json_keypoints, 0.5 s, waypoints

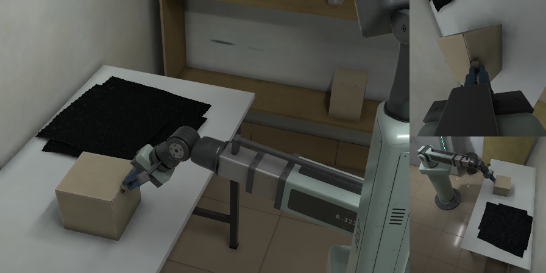R 298 715 893, 15 67 -72, -15 -71 -69, 10. Camera -826 400 1922, 79 9 -61, 9 -100 -2
{"arm": {"points": [280.5, 633.9, 980.1, 300.5, 725.5, 903.7, 296.0, 704.1, 882.7]}}

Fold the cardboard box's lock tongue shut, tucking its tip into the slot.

{"arm": {"points": [286.0, 659.2, 1000.7, 301.9, 732.0, 905.2, 295.9, 703.9, 888.5]}}
